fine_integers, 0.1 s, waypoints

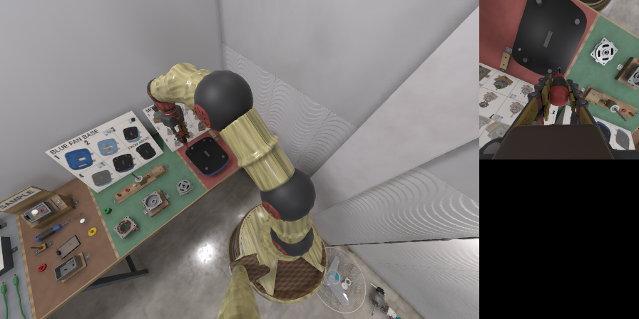R 621 287 1042, 1 0 -100, -77 64 0, 28. Camera 40 173 1704, 47 -16 -87, -32 -95 0
62081,28661,104226,-13339,28370,-20,2782

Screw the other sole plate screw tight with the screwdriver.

62013,28603,103945,-13330,28438,-63,0
